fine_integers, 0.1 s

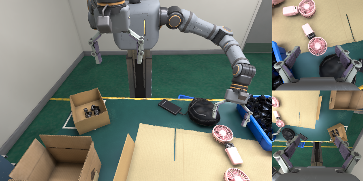R 607 3 455, 0 0 -100, 0 -100 0, 106. L 530 440 112, 52 -22 -82, -32 -95 4, 106. Camera 992 96 660, -78 -10 -62, -8 100 -5
60671,303,45462,31392,0,-45,10595,52965,44046,11245,28405,-4543,8701,10598

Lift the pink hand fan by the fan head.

60689,316,45453,31391,-2,-46,10597,53009,44023,10372,28530,-4606,8617,10600
